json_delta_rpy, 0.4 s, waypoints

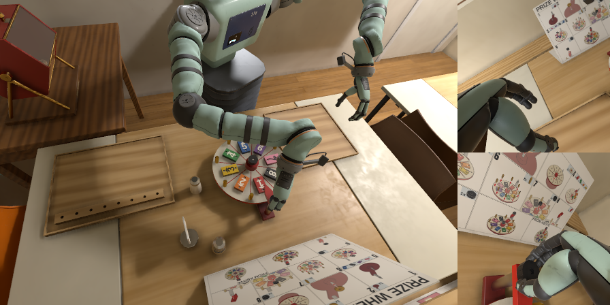R 638 -355 128, 0 -1 -100, 39 -92 0, 25, tips 12 19 104, 18 57 105, 3 57 105. L 595 42 192, -9 -28 -96, -94 33 -1, 57, tips 13 -4 104, 18 -74 105, 4 -74 105. Base. Camera 685 -635 706, -37 42 -83, 68 73 7

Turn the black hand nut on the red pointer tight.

{"right": {"position": {"x": -0.4, "y": 1.8, "z": -0.6}, "rotation": {"roll": 0.5, "pitch": 0.1, "yaw": 29.9}, "grip": 0.46, "thumb": {"thumb_x": 0.1, "thumb_y": -6.8, "thumb_z": 0.1}, "index": {"index_x": 0.0, "index_y": 8.3, "index_z": 0.2}, "middle": {"middle_x": -0.1, "middle_y": 8.5, "middle_z": 0.2}}, "left": {"position": {"x": 0.3, "y": 0.2, "z": -0.3}, "grip": 0.72, "thumb": {"thumb_x": 0.1, "thumb_y": 0.1, "thumb_z": 0.0}, "index": {"index_x": 0.0, "index_y": -0.2, "index_z": 0.0}, "middle": {"middle_x": 0.0, "middle_y": -0.2, "middle_z": 0.0}}}
